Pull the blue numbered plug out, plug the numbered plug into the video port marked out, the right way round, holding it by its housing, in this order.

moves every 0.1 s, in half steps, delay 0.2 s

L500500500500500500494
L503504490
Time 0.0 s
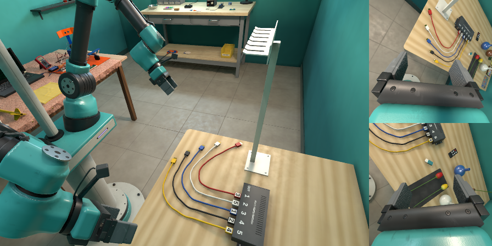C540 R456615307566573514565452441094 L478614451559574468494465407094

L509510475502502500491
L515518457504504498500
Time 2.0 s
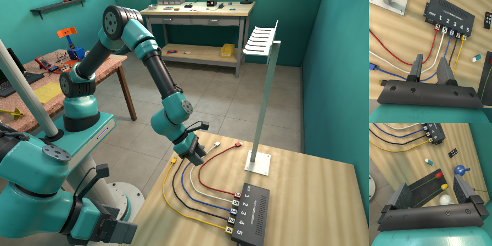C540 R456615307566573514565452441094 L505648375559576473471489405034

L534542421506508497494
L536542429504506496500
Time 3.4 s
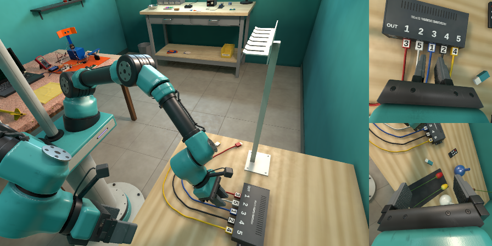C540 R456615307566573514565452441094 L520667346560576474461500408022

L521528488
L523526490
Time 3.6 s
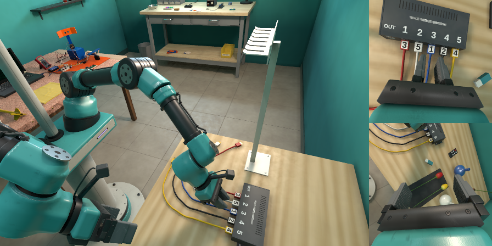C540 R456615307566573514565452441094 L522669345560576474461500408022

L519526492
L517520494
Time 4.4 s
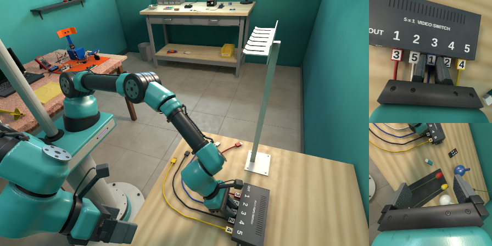C540 R456615307566573514565452441094 L528677342560576475462500408022

hold
L500500500500500500478
hold
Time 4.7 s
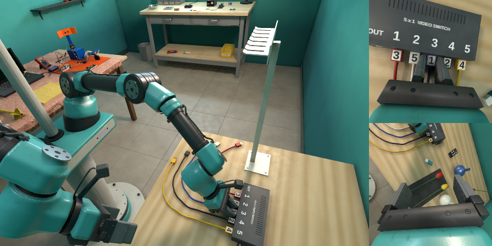C540 R456615307566573514565452441094 L528677342560576475462500408022

hold
hold
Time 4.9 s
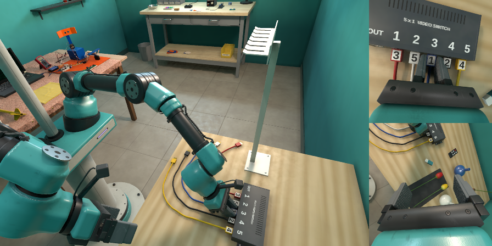C540 R456615307566573514565452441094 L528677342560576475462500408019

L498500502
L494500503
L489500505
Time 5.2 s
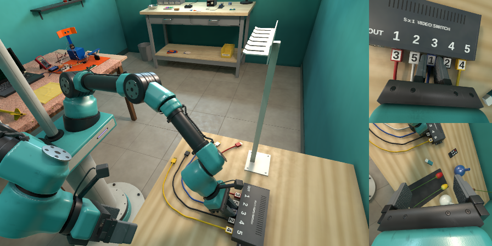C540 R456615307566573514565452441094 L528677342560576475462500408019

L483500506502500500500
L481498506
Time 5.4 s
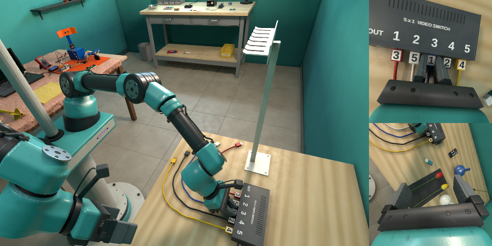C540 R456615307566573514565452441094 L528677342560576474461499408019

L483498506
L489500505
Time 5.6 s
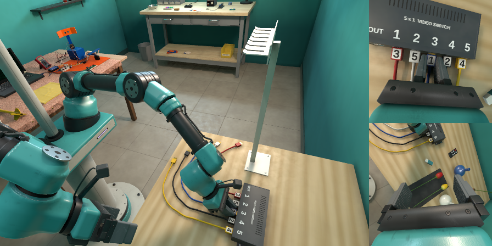C540 R456615307566573514565452441094 L527677343560576475461500408019

hold
hold
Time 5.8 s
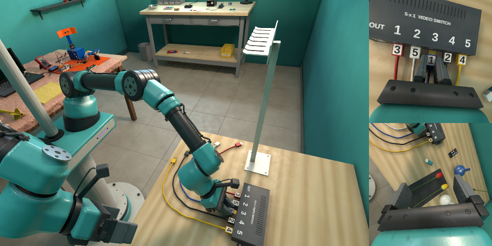C540 R456615307566573514565452441094 L525677343560576475462500408019

hold
L500488500
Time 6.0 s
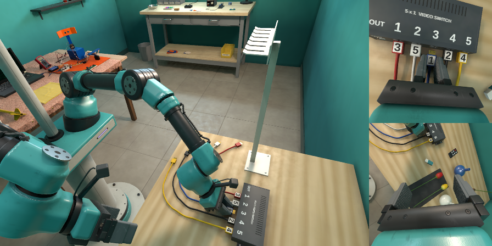C540 R456615307566573514565452441094 L525677344560576475461500408019

L500476500
L500464502
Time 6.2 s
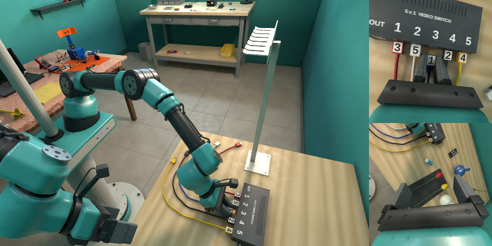C540 R456615307566573514565452441094 L525677344560576475461500408019

L501462510
L509468527
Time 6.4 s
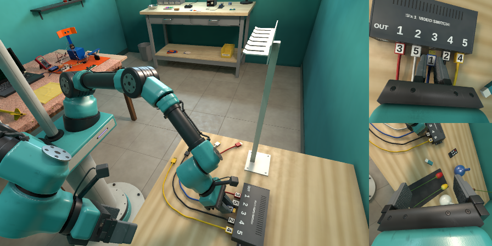C540 R456615307566573514565452441094 L525674344560576475461500408019

L519480546
L526492561
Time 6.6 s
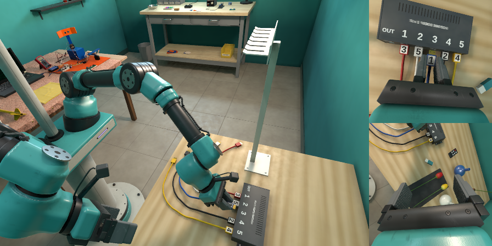C540 R456615307566573514565452441094 L525669345560576475461500408019

L529498567
L529502565
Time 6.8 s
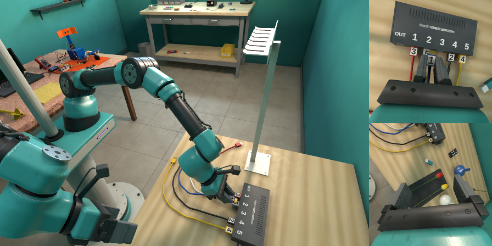C540 R456615307566573514565452441094 L527668351560576475461500408019

L524506559
L519518544
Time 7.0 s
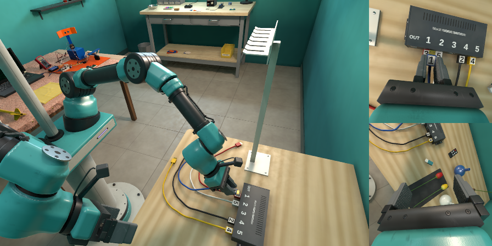C540 R456615307566573514565452441094 L531668359560576475462500408019

L513532528
L507536511
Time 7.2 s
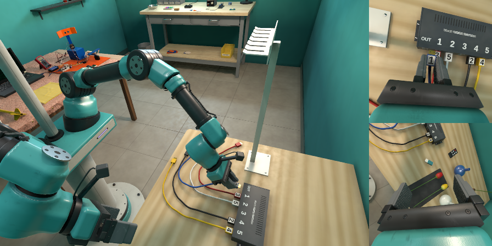C540 R456615307566573514565452441094 L533669365560576475461500408019

L504530502
L502522500
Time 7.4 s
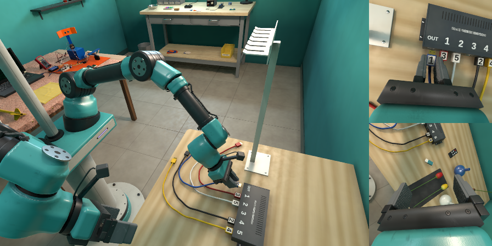C540 R456615307566573514565452441094 L535673367560576475462500408019

L500516500
L500506500
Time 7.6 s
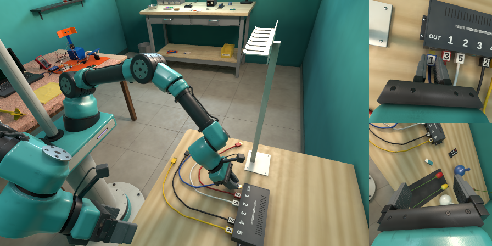C540 R456615307566573514565452441094 L535676367560576475461500408019

hold
hold
